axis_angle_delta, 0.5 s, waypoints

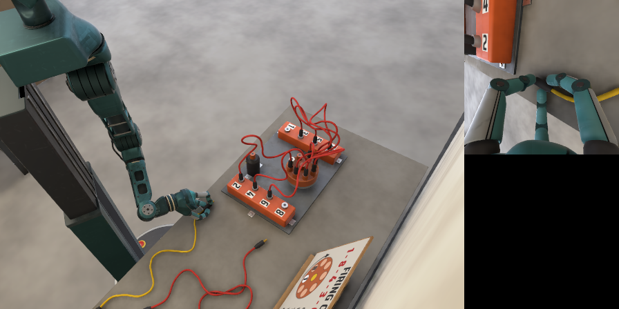R 267 -111 19, 65 3 -76, -76 -4 -65, 22, tips 0 -21 152, 16 9 151, -16 9 151. Base. Camera 149 -841 1180, 20 61 -77, 91 -40 -8

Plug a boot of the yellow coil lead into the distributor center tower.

position: 0.0 0.0 -0.2; rotation: -0.21 0.98 0.07 0.2; gripper: 0.0; thumb: 0.0 0.9 0.0; index: -1.6 -0.9 -0.8; middle: 1.6 -1.0 -0.8
